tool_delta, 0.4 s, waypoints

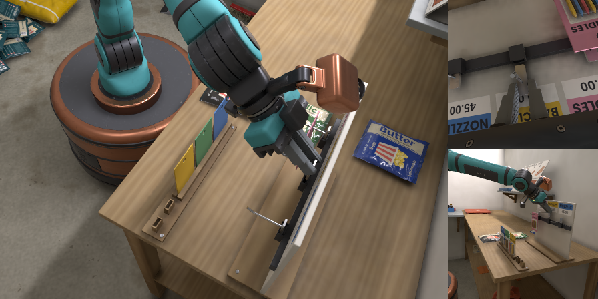R 177 495 309, 67 64 -36, 46 1 89, 15. Camera 730, 6 83 55, 100 -7 0

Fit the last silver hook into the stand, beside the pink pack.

R501499500500500500485
